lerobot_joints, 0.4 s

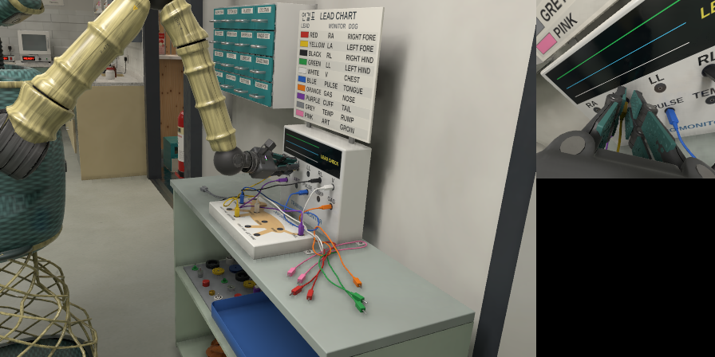R joints 142 2 -9 124 158 -63 57, 815 -263 937, 96 18 -21, -2 -71 -71, 11. Torso joints 495. Base. Camera 56 -1498 1328, 47 84 -29, 88 -47 4
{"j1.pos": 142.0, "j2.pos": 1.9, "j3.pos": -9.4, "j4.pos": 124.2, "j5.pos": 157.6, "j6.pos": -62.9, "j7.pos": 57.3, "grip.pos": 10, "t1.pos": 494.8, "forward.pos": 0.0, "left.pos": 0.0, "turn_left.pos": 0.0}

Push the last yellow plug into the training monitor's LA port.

{"j1.pos": 143.2, "j2.pos": 2.9, "j3.pos": -9.6, "j4.pos": 123.6, "j5.pos": 154.1, "j6.pos": -58.9, "j7.pos": 59.5, "grip.pos": 0, "t1.pos": 494.7, "forward.pos": 0.0, "left.pos": 0.0, "turn_left.pos": 0.0}
